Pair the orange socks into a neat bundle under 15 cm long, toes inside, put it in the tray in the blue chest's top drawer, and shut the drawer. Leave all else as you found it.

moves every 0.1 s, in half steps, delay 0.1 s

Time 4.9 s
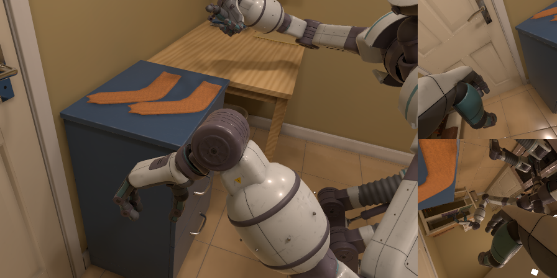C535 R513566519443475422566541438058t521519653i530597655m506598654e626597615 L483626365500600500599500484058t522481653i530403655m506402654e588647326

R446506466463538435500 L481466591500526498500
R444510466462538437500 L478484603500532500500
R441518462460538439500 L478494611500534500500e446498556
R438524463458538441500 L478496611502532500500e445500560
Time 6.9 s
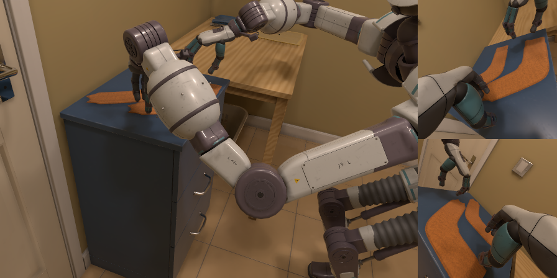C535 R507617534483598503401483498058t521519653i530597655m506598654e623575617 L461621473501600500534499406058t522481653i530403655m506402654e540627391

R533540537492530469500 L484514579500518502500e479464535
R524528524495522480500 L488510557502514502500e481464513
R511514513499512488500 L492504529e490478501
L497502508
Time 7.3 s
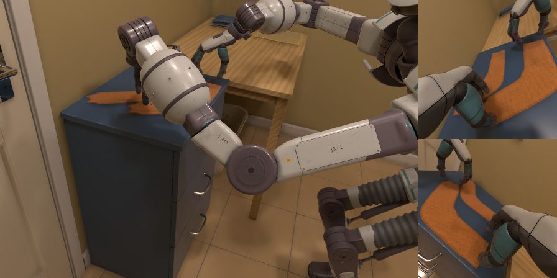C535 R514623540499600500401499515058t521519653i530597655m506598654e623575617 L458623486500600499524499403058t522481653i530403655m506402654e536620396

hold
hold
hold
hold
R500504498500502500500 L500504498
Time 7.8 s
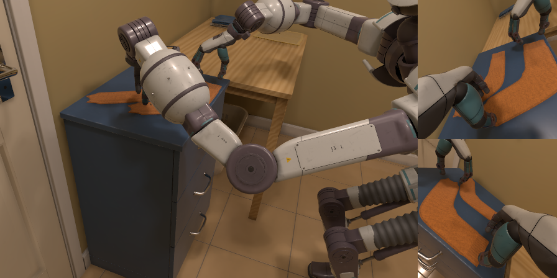C535 R513623540500600501401500515058t521519653i530597655m506598654e623575617 L458623485500600500525500403058t522481653i530403655m506402654e536620396

R503524490498512500500 L504526494
R503546482498522500500 L509548489
R503552482500522500500 L509554489
R501540488500516502500 L505540492
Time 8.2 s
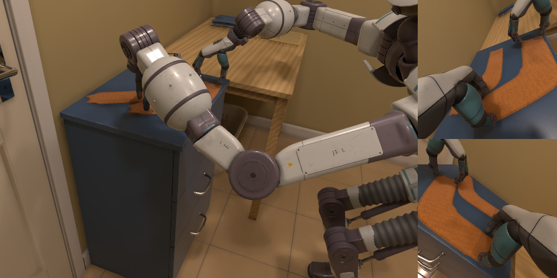C535 R514629538500600499403500525058t521519653i530597655m506598654e621577616 L459629484500600500525500403058t522481653i530403655m506402654e538623394

R500524494 L502524498
R502516500 L502514498
Lm500500501
R500512500
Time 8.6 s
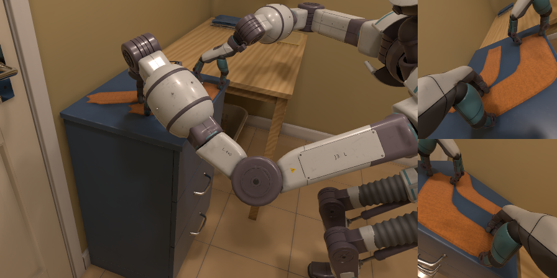C535 R514632537499600499404499530057t521520653i530597655m506598654e618579615 L460632483499600501525501403058t521481653i529402654m506403654e540627393

Li501501500
Rt501500501i500498500m500499501 Lt500499500m500501500
R500510502t501503501i500495500m500496501 Lt500495500i500505500m500504500
Rt501504500m500495500
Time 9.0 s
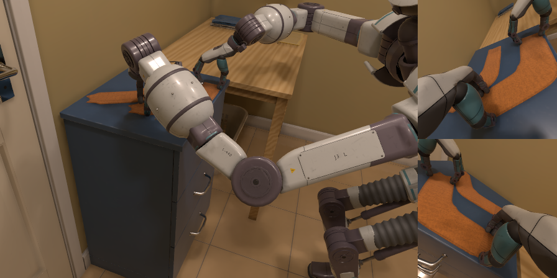C535 R514632537499600499404499530055t521521653i530596655m506597655e618579615 L460632483499600501525501403057t521481653i530403654m506404654e540627393

Rt500504500i500495500m500495500 Lm500504500
Rt500505500i500495500m500495500 L498514500498500498500t500496500i500505500m500504500
Ri500495500m500495500 Lt500496500m500504500
R496510502i500495500m500495500 L496512500i500504500m500504500
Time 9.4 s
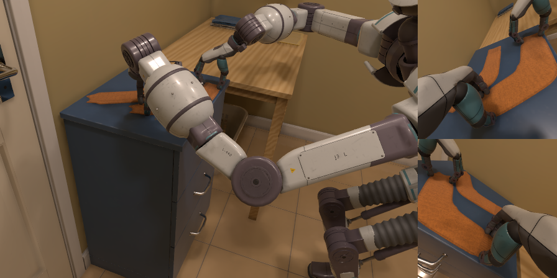C535 R514632536500600499404500530047t521522653i530590655m506590654e618579615 L460632483499600501525501403049t521478653i530408654m506409654e540627393

R496510502502500500500t501505500i500495500m500495500 Lt500495500i500504500m500504500
Rt501506500i500494500m500495500 Li500504500m500504501
Rt501506500i500494500m500495500 L498514500t500495500i500504500m500504501
Rt501507500i500494500m500495500 Lt500495500i500504500m500504500
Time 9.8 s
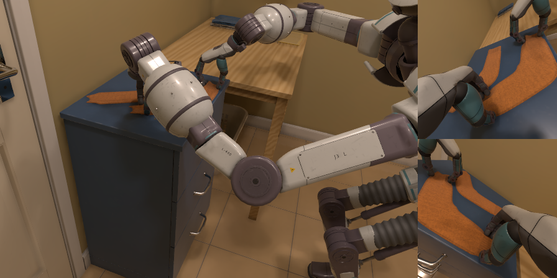C535 R514632536500600500405500530039t521524654i530584655m506584654e618579615 L460632483500600501525501403042t521475653i529412654m506414654e539626393

Rt501507500i500494500m500495500 L498512500t500495500i500504500m500505500
R498510502t501507500i500494500m500495500 Lt500494500i500504500m500505500
Rt501508499i500493499m500495500 Li500504500
Rt500509499i500493499m500495500 L498514502t500494499i500504500m500504500
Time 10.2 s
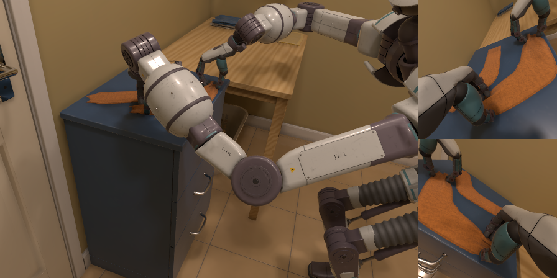C535 R514632536500600500405500530029t521528654i530577655m506578654e618579615 L460632483500600500525500403034t521472654i529417654m506420654e539626393

Ri500494500m500495500 Lt500493499i500504500m500504500
Rt500507500m500495500 Li500504500m500504500
Rt501507500i500495500m500495500 L498512500t500495500i500504500m500504500
Rt501507500i500494500m500495500 Lt500496500i500504500m500504500
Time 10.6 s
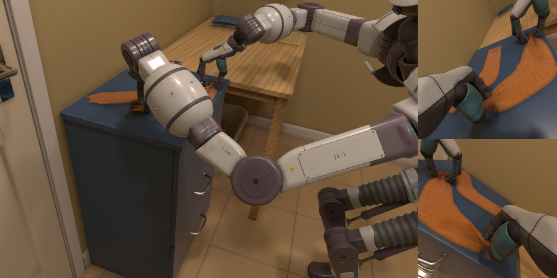C535 R514632536500600500405500530018t521533654i530571655m506572655e618579615 L460632483500600501525501403023t521466653i529421654m506424654e539626393

Rt501509499i500494500m500495500 L498514498i501504500m500504500
Rt500509499i500494500m500495500 Lt500496500i501504500m500504500
Rt500509499i500493499m500495500 Lt500495500i500504500m500504500
Rt500508500m500495500 Lt500495500m500504500
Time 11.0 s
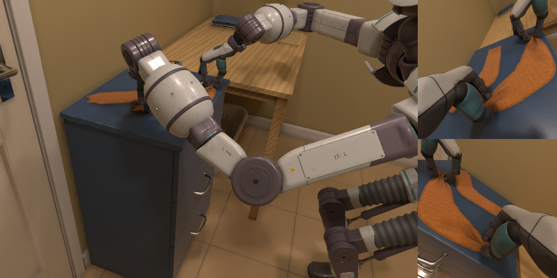C535 R514632536500600500405500530006t521538654i530564655m506566655e618579615 L460632483500600500525501403016t521463653i530426654m506429654e539626393

Rt500508500m500495500 Lt500494500i500503501m500504501
Rt501509499 Lt500493500i500504501m500504501
Rt501512498 L496514502t500493499i500504500m500504500
Rt501513496i500495498m500497498 Lt500494500i500506500m500505500
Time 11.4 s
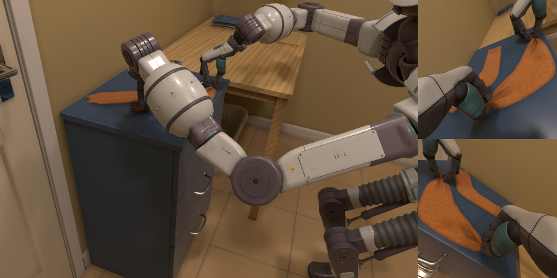C535 R514632536500600500405500530001t521541655i530562655m506562655e618579615 L460632483500600501525501403005t521457654i530430655m506434655e539626393

R496510504t502523493i499488495m500494497 Lt500494500i500506500m500505500
Rt503532488i499481492m501491495
Rt503534487i499479491m501490495 L498514498t500493499i500501499
Rt504533487m501491495 Lt501492498i500506498m500502499
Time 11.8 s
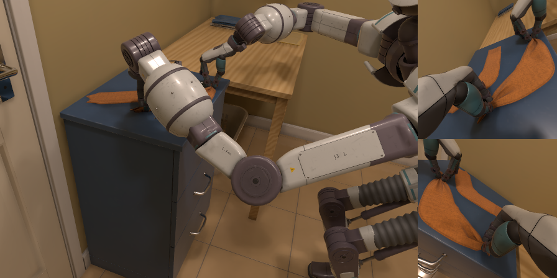C535 R514632536500600500405500530000t521543654i528562655m506560654e618579615 L460632483500600501525501403000t521455654i530434656m506438655e539626393

R498510502 Lt502481494i500513495m500506497
Lt503472489i499520492m500509495
Lt504469487i499521491m501510495
R498512502
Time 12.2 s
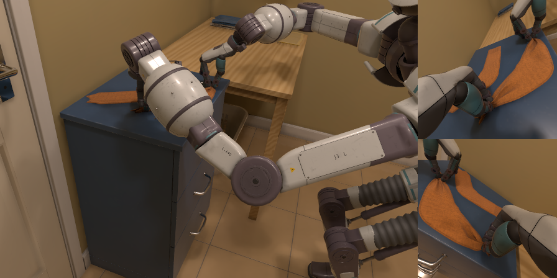C535 R514632536499600500405500530000t521543654i528562654m506560654e618579615 L460632483500600501525501403000t521453654i530435655m505439654e539626393

L496512500
Lt505469487
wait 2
R498476500 L498476500
R494442500 L496442502
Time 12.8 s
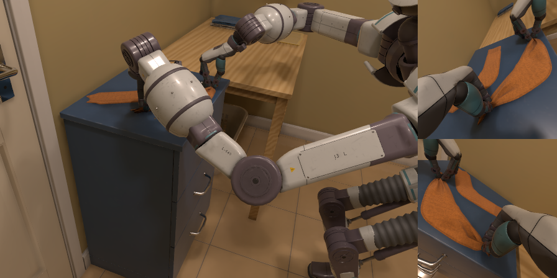C535 R514632536500600500405500530000t521543654i528562654m506560654e618579615 L460632483500600500525500403000t520454654i525435655m507439654e539626393

R476418502 L484418505502500504500
R457424507500498500500e471470490 L470424504503498510500
R427446513500496500500e457476483 L445448506507496519500
R404470519500494498500e448488476 L423472506510494527500
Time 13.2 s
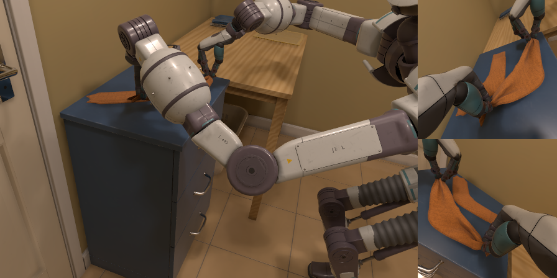C535 R510619537499600500404499529000t521543654i528562654m506560654e615575614 L457619484497600501525502403000t520454654i525435655m507439654e536619395

R394488522500494498500e446498474 L413488508510494529500
R400490523500494500500e450498474 L417492506510494529500
R418492518502496502500 L435494505508494525500
R441494514502496502500 L452496503507496519500
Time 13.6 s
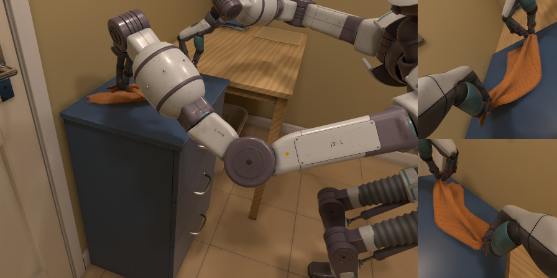C535 R488614541501600500403501525000t521543654i528562654m506560654e602573607 L438614486478597507528514405000t520454654i525435655m507439654e534615397

R467498508 L474498502505498510500
L490500501
L500500502
R502500500500500502500 L500498500500500502500
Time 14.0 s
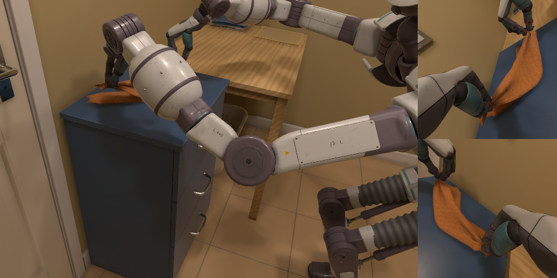C535 R482613543501600500403501524000t521543654i528562654m506560654e600574606 L433614486472595510528518406000t520454654i525435655m507439654e534615397

hold
hold
L500502500
hold
hold
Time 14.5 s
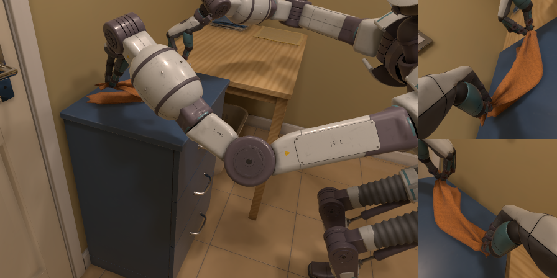C535 R482613543500600500403500524000t521543654i528562654m506560654e600574606 L433614486471595510528518406000t520454654i525435655m507439654e534616397

R489516511 L487516511
R476532524 L472532522
R468546532 L464544529
R468546530 L464544527
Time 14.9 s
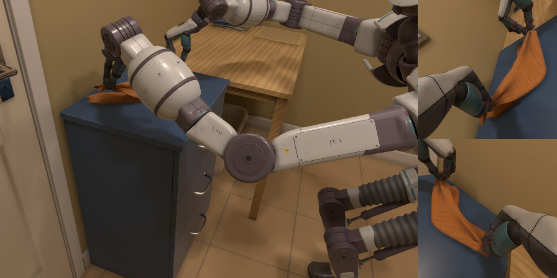C535 R479618546500600500403500524000t521543654i528562654m506560654e599576606 L429619490472595510528518406000t520454654i525435655m507439654e534614402

R476542522e498512498 L472540520
R483536517e498508498 L481536515
R489532513e498510498 L487532509
R489530509t504533487i501481491e498512498 L489530509m500509495
